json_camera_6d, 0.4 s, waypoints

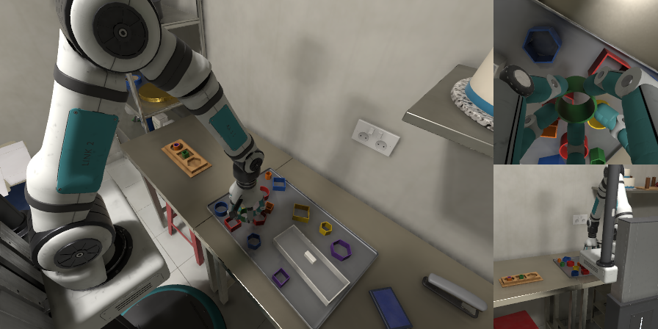R -4 162 802, -2 73 69, -25 -67 70, 35, tips 0 -26 146, 24 -8 146, 16 21 146, -15 21 146, -24 -8 146. Base. Camera 1595, 3 -72 -69
{"arm": {"position": [-0.004, 0.162, 0.802], "rotation": [-0.967, 0.157, -0.200, -0.253, -0.668, 0.700], "gripper": 0.035, "thumb": [0.000, -0.026, 0.146], "index": [0.024, -0.008, 0.146], "middle": [0.016, 0.021, 0.146], "ring": [-0.015, 0.021, 0.146], "little": [-0.024, -0.008, 0.146]}, "base": [0.000, 0.000, 0.000]}

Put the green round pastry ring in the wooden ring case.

{"arm": {"position": [-0.065, 0.105, 0.859], "rotation": [-0.972, 0.139, -0.188, -0.232, -0.676, 0.700], "gripper": 0.020, "thumb": [0.000, -0.022, 0.145], "index": [0.017, -0.006, 0.143], "middle": [0.012, 0.016, 0.144], "ring": [-0.013, 0.016, 0.144], "little": [-0.017, -0.006, 0.143]}, "base": [0.000, 0.000, 0.000]}
